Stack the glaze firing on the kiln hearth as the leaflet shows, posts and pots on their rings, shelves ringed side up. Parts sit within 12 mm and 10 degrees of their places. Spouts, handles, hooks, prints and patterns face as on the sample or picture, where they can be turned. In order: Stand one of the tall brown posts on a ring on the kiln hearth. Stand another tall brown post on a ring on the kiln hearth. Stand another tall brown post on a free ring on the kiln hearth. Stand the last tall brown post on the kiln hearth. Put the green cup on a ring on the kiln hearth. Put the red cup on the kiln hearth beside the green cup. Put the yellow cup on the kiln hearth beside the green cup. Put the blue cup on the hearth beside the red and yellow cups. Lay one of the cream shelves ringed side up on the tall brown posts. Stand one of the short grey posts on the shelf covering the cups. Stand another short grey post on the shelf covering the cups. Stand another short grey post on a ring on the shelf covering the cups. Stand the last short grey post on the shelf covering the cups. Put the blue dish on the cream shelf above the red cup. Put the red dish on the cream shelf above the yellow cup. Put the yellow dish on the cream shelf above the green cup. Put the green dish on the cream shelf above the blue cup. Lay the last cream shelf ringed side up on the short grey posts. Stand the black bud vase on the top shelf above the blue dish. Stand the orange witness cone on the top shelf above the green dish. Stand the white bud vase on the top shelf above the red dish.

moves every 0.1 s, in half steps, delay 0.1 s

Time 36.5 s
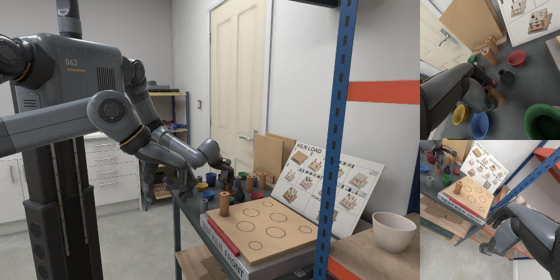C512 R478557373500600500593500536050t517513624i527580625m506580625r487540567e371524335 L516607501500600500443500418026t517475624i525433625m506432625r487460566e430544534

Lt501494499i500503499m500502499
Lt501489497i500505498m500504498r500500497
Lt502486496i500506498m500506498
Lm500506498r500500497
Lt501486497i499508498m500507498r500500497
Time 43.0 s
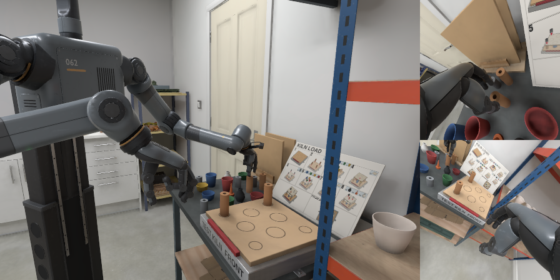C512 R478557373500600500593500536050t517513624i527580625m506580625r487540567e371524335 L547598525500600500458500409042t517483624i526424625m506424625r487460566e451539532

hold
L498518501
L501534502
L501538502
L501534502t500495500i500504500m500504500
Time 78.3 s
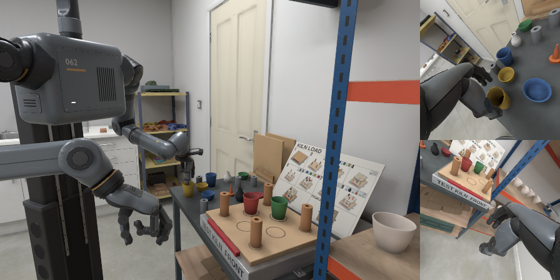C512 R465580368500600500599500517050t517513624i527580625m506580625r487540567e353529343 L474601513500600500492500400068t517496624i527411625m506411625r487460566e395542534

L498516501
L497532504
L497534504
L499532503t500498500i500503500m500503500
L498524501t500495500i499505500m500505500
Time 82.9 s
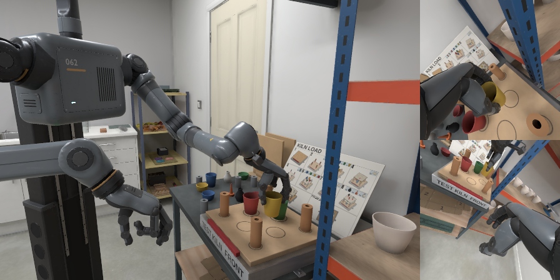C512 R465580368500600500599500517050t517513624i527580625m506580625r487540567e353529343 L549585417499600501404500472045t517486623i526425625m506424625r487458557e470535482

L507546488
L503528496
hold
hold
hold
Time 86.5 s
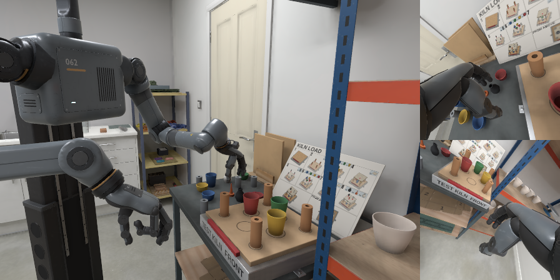C512 R465580368500600500599500517050t517513624i527580625m506580625r487540567e353529343 L521586485500600500441500420068t517495624i527411625m506411625r487460566e437547526

L462508602500474500500
L461508603503474501500
L461510603503474501500e447486537
L460514601500474500500e448484534
L462516600500474500500e448486525
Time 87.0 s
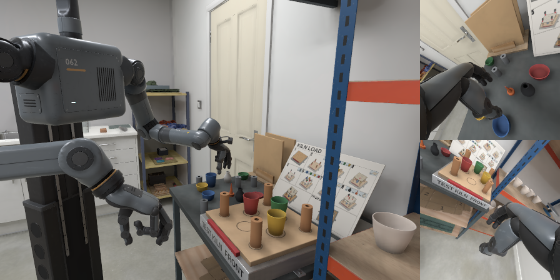C512 R465580368500600500599500517050t517513624i527580625m506580625r487540567e353529343 L511588514500600500462500407068t517495624i527411625m506411625r487460566e421544536

L462518600503472501500e451486519
L463524593503474501500e458488514
L466532578500478500500e464492508
L475538559500482500500e477496502
L482542537502484499500e491502495
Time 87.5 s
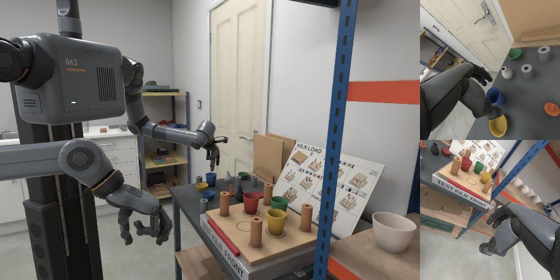C512 R464580368500600500599500517050t517513624i527580625m506580625r487540567e353529343 L501595539500600500485500401068t517495624i527411625m506411625r487460566e410542539

L492536520502488499500
L498518505
hold
hold
hold
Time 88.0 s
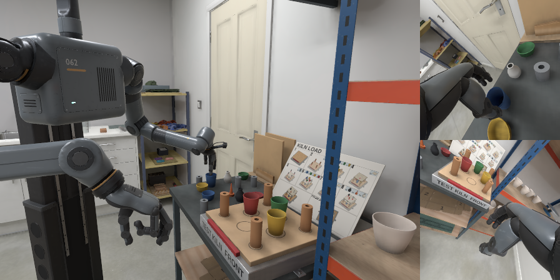C512 R465580368500600500599500517050t517513624i527580625m506580625r487540567e353529343 L500601543500600500492500400068t517495624i527411625m506411625r487460566e410542538

L500516500
L502532499
L502534499
L500532500t500497500i500502500m500503500
L500524500t500495500i500505500m500505500
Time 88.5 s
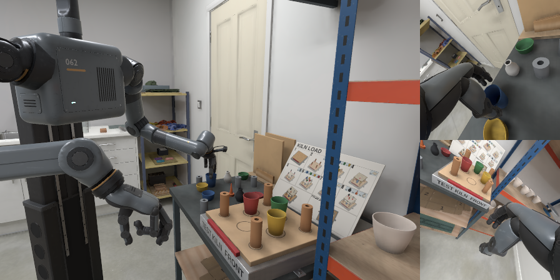C512 R465580368500600500599500517050t517513624i527580625m506580625r487540567e353529343 L500608543500600500492500400068t517495624i527411625m506411625r487460566e411543537

L500514500t500495500
Lt500495500i500505500m500505500
Lt500495500i500505500m500505500
L500500500i500505500m500505500
Lt500496500i500505500m500505500
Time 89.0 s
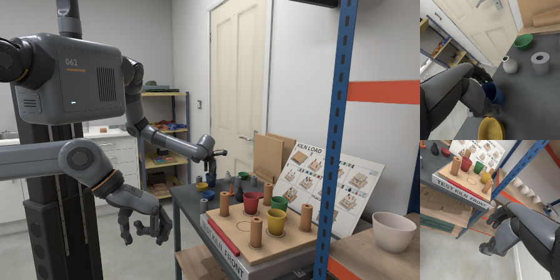C512 R465580368500600500599500517050t517513624i527580625m506580625r487540567e353529343 L500610543500600500492500400053t517488624i527418625m506418625r487460566e411544536

Lt500496500i500505500m500506500
Lt500496500i500505500m500506500
Lt500501500i500505500m500500499
Li499505500
Lt500497500i500501500m500503499
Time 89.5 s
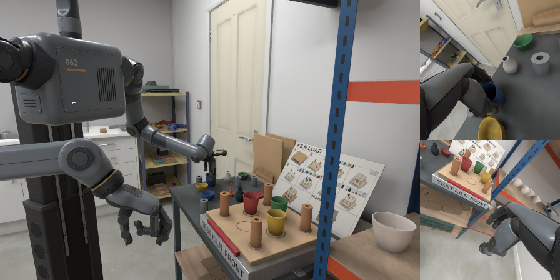C512 R465580368500600500599500517050t517513624i527580625m506580625r487540567e353529343 L500610543500600500492500400047t517488624i526426625m506422624r487460566e411544536

Lt501491499i500501499m500505499r500500499
Lt501487499i500503499m500507499r500500497
Li500504499
L500496500i500505500r500500497
L499478498t500490499r500500497
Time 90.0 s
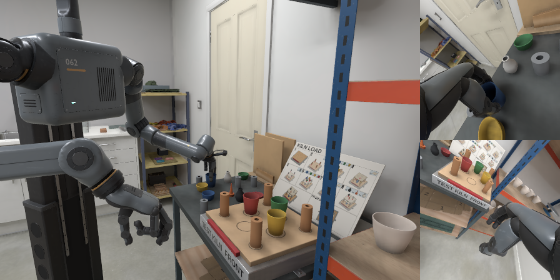C512 R465580368500600500599500517050t517513624i527580625m506580625r487540567e353529343 L500610543500600500492500400044t517485624i526425625m506423624r487460563e411544536

L500458496t500491499i500504500
L505438487r500500497e503494510
L509424472500502500500r500500497e509496509
L514422451498508501500t501492499e517500503
L519430433499516503500r500499498
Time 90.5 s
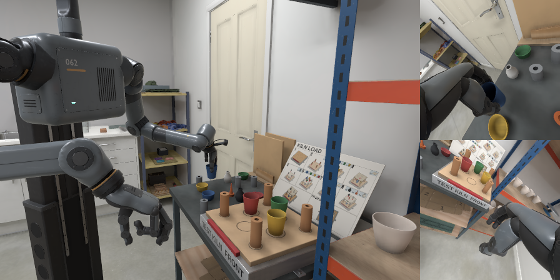C512 R464580368500600500599500517050t517513624i527580625m506580625r487540567e353529343 L502593536501600500489500401044t517485624i526425625m506423624r487460559e412543538

L525442417501520502500
L528454407500522500500i500503499m500505499r500499499
L529462402500522500500
L530468401500520500500r500499499e557512475
L529474399500520500500e560510471
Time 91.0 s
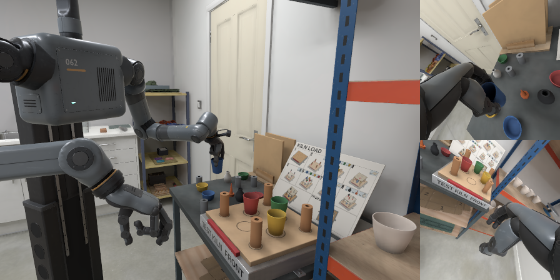C512 R465580368500600500599500517050t517513624i527580625m506580625r487540567e353529343 L509580511500600500470500405044t517486623i526426624m506424624r487458557e425546533

L529478398500522500500e559510465
L529480398498522501500e555512454
L526480397498522501500e542520431
L526480397498520501500e533522416
L525482395500520500500e531516416
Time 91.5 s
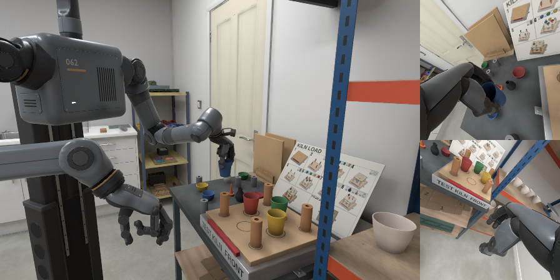C512 R465580368500600500599500517050t517513624i527580625m506580625r487540567e353529343 L516575482500600500451500413044t517486623i526426624m506424624r487458557e438551516

L525484395500522500500e536506427
L523486396499522498500e542498440
L523490396497522499500
L523494396498520501500
L521504395500520500500
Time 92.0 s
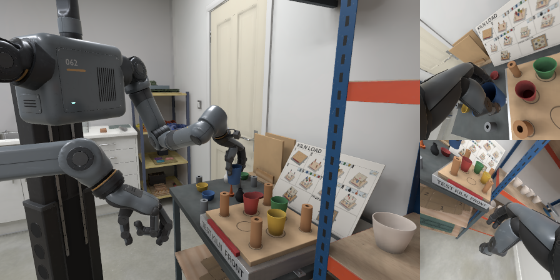C512 R465580368500600500599500517050t517513624i527580625m506580625r487540567e353529343 L523571453499600500434500425044t517486623i526426624m506424624r487458557e449550498

L520514397499522498500
L519532405497522499500
L516550417498520501500
L512560437498518501500e512490474
L509562454497514499500e507494486
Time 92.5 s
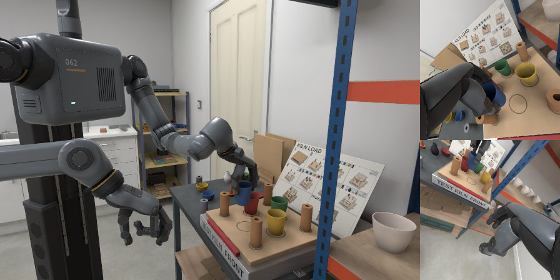C512 R465580368500600500599500517050t517513624i527580625m506580625r487540567e353529343 L527582428499600501421500439044t517486623i526426624m506424624r487458557e455546485

L505556473497508499500
L502544486
L500524496t499492499
hold
hold
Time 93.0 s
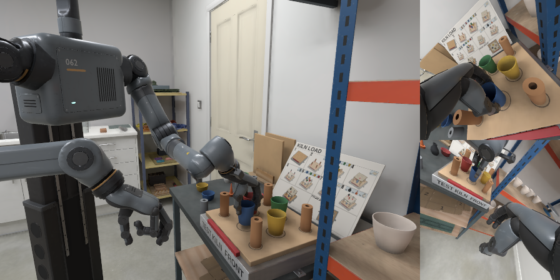C512 R465580368500600500599500517050t517513624i527580625m506580625r487540567e353529343 L528591424500600500419500442045t516486623i526426624m506424624r487458557e455546483

L499500503
hold
L500500500500502500500
hold
L498500501500500500500
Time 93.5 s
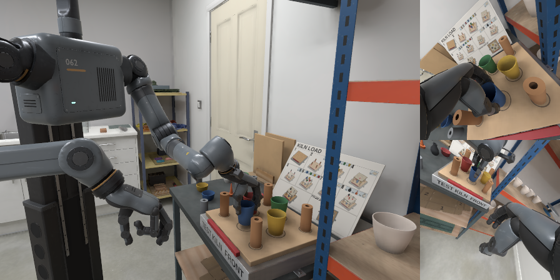C512 R465580368500600500599500517050t517513624i527580625m506580625r487540567e353529343 L528591424500600500418500443045t516486623i526426624m506424624r486458557e455546483

hold
L502506499t501491499
L504512500
L502512499e506496504
L500510500t501494500i500502500m500504499e510496506
L501508502t500498500i500501500m500501500e510496506
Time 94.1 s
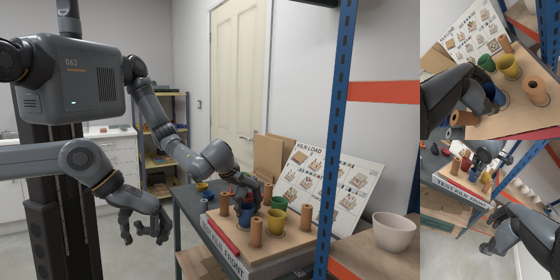C512 R465580368500600500599500517050t517513624i527580625m506580625r487540567e353529343 L528593424500600500418500442044t516486623i526426624m506424624r487458557e456545484

Lt500501500i500499500m500499500e510496506
L500500500t500501500m500498500
Lt500502500i500498500m500498500
Lt500502500i500497500m500497500
Lt500505500i501492500m500494500r500501501
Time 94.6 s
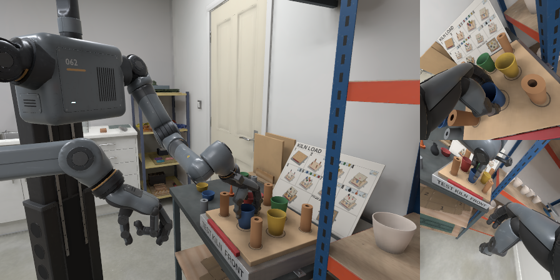C512 R465580368500600500599500517050t517513624i527580625m506580625r487540567e353529343 L528594424500600500418500442049t516488624i526424624m506421625r487458557e457545485

Lt500505500i501490500m500493500r500501505
Lm500494500r500502506
Lr500502506
L499492498r500501505
L498472496
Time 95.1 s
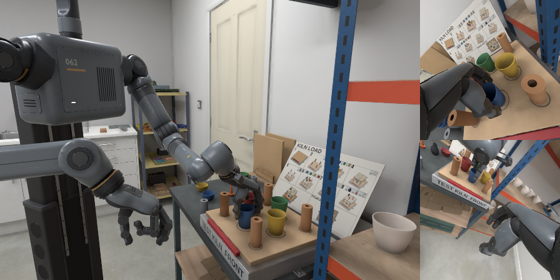C512 R465580368500600500599500517050t517513624i527580625m506580625r487540567e353529343 L528594424500600500418500442063t516493624i527414625m506414625r487460563e457545485

L501456502r500499502
L508456516
L516462534499500498500t501495500i500505500m500504500r500500501
L527466556496500497500t501489500i499511500m500510500
L534468575496502497500t500488500i499512500m500512500e508500558
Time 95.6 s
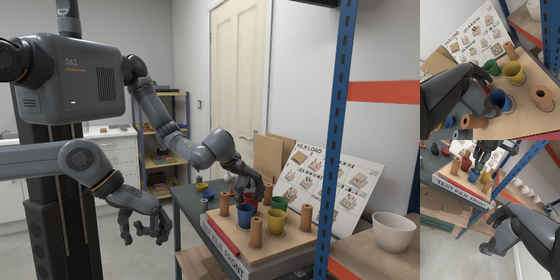C512 R464580368500600500599500517050t517513624i527580625m506580625r487540567e353529343 L531584428501600499418500442059t517491624i527416625m506415625r487460566e458545490

L540468587496504497500t500489500i499512500m500512500e508498567
L541470596496504497500t500490500i499510500m500511500e502496568
L539472596496502497500t500492500i500505500m500505500e499494567
L539472596496504497500t500498500i500504500m500504500
L539472596496504497500t500497500
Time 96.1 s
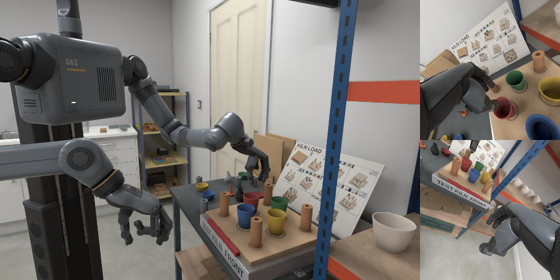C512 R465580368500600500599500517050t517513624i527580625m506580625r487540567e353529343 L542575453503600495417500445028t517476624i525431625m506431625r487460567e459544509

L538474597496504497500t500498499i500502499m500503499r500500499
L538474597496504497500t500499500i500501500m500501500r500499500
L536474598496504497500t500499500m500501500e494480556
L535476601496504497500t500495499i500502500m500502499r500500499e492478557
L533476602496502497500t500499500i500499500m500499500r500501500e491480551
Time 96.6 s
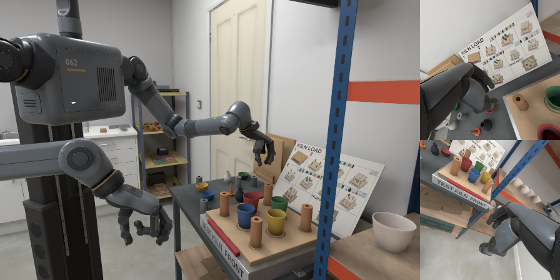C512 R465580368500600500599500517050t517513624i527580625m506580625r487540567e353529343 L553568480505599491414500448024t517474623i525434625m506433624r487459566e457539525

L530476601496502497500i500499500m500499500e489480547
L530476601496504497500r500500501e488478545
L529476602496504497500e489478543
L526476601497504495500e490478538
L524478601496504497500e490476536
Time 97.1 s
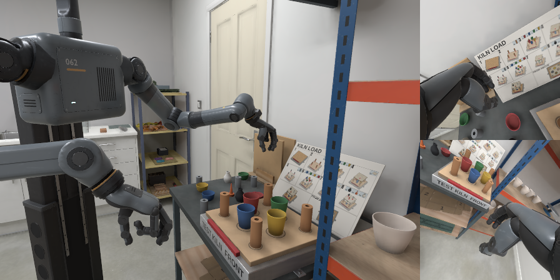C512 R465580368500600500599500517050t517513624i527580625m506580625r487540567e353529343 L562562508507599487413500451023t517473623i525433624m506433624r487460567e454533537

L523478604496502497500
L521478605496502497500
L521478603496504497500
L519480604496504497500
L517482605496502497500
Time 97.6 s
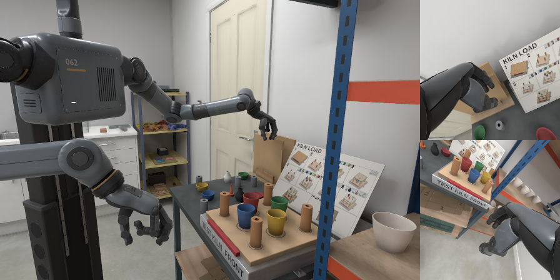C512 R465580368500600500599500517050t517513624i527580625m506580625r487540567e353529343 L569556537508598483411499455023t517473623i525433624m506433624r487460567e454526544

L513482602496502497500
L510486595498504496500
L507490583
L501498566499502498500
L494510543
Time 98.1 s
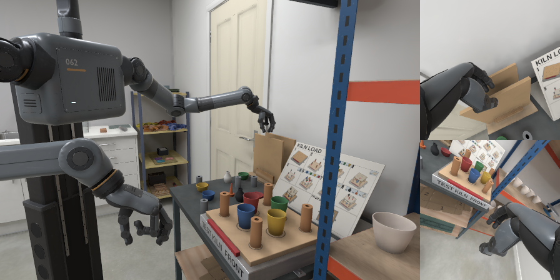C512 R465580368500600500599500517050t517513624i527580625m506580625r487540567e353529343 L572553562509597480409500458023t517473623i525433624m506433624r487460567e457519548

L490516525
L494512512
hold
hold
hold
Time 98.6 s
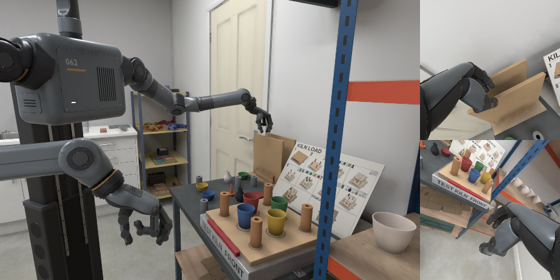C512 R465580368500600500599500517050t517513624i527580625m506580625r487540567e353529343 L571555568510597479409500458023t517473623i525433624m506433624r487460567e456519548

hold
L500520496501500502500
L502542490t501494499i500503500m500502500r500500499
L504546489t500499500i500501500m500501500r500500499
L504540494t500494499i500502499m500502499
